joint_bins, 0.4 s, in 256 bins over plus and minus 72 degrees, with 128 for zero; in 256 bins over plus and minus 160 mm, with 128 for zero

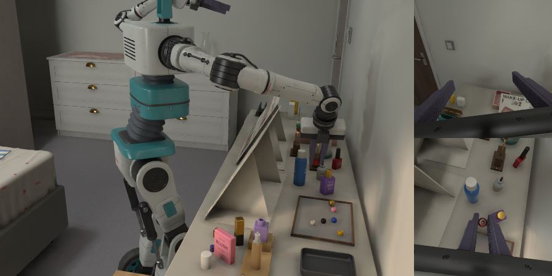R joints 78 90 -94 80 -60 67 -79, 408 -527 131, 23 38 -89, 86 -52 0, 19. L joints 24 98 23 133 93 -53 -135, 444 255 570, 89 -35 -29, -32 -94 14, 128. Torso joints 382. Base. Camera -429 -1552 640, 38 87 -33, 92 -40 1

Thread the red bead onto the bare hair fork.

134 113 138 132 120 145 131 1 128 128 128 128 128 128 128 255 128 128 128 128
